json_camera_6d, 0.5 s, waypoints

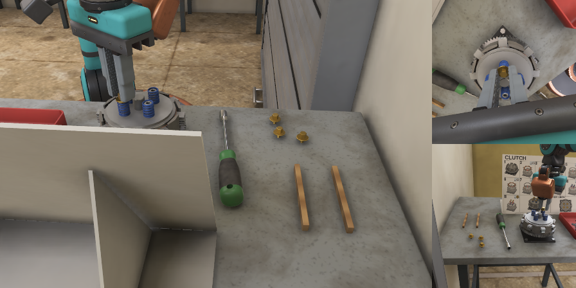R -136 -78 552, 0 80 60, -78 -38 50, 15. Camera 391, 0 -79 -61
{"arm": {"position": [-0.136, -0.078, 0.552], "rotation": [-0.624, 0.470, -0.624, -0.781, -0.378, 0.496], "gripper": 0.015}}

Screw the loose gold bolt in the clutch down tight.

{"arm": {"position": [-0.136, -0.078, 0.551], "rotation": [-0.945, 0.200, -0.260, -0.328, -0.573, 0.751], "gripper": 0.000}}
